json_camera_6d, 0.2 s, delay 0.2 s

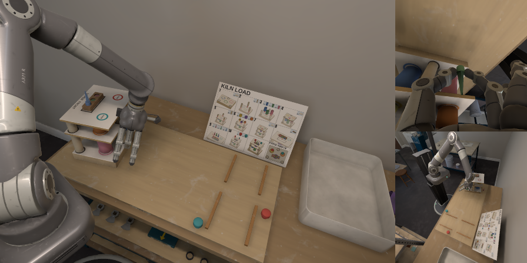R -286 40 1031, -32 74 59, 6 64 -77, 14, tips 0 -21 175, 30 113 166, 0 16 178, -30 113 166. Base. Camera 1711, 8 -74 -67
{"arm": {"position": [-0.286, 0.040, 1.031], "rotation": [0.945, 0.213, 0.248, 0.057, 0.640, -0.766], "gripper": 0.014, "thumb": [0.000, -0.021, 0.175], "index": [0.030, 0.113, 0.166], "middle": [0.000, 0.016, 0.178], "ring": [-0.030, 0.113, 0.166]}, "base": [0.000, 0.000, 0.000]}

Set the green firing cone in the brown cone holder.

{"arm": {"position": [-0.278, -0.051, 0.948], "rotation": [0.944, 0.205, 0.260, 0.074, 0.634, -0.770], "gripper": 0.000, "thumb": [0.000, -0.008, 0.170], "index": [0.030, 0.101, 0.174], "middle": [0.000, -0.004, 0.169], "ring": [-0.030, 0.101, 0.174]}, "base": [0.000, 0.000, 0.000]}
